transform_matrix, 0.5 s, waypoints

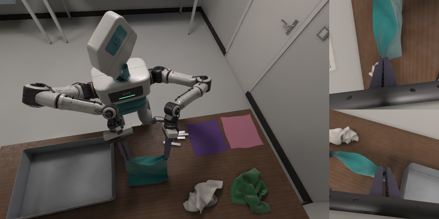R 514 -89 1060, 65 3 -76, 3 -100 -2, 8. L 559 105 1030, 57 -27 -77, -79 9 -61, 2. Base. Camera 752 -38 1888, -46 23 -86, 35 93 6
right matrix: 0.759 0.027 0.651 0.514 0.006 -0.999 0.034 -0.089 0.651 -0.022 -0.759 1.060; gripper: 0.008
left matrix: -0.231 -0.785 0.574 0.559 -0.960 0.088 -0.267 0.105 0.159 -0.613 -0.774 1.030; gripper: 0.002
base: 0.000 0.000 0.000

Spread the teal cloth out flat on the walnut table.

right matrix: 0.873 0.045 0.485 0.452 0.023 -0.998 0.051 -0.078 0.487 -0.034 -0.873 0.991
left matrix: -0.220 -0.882 0.416 0.503 -0.964 0.131 -0.232 0.114 0.151 -0.452 -0.879 0.967
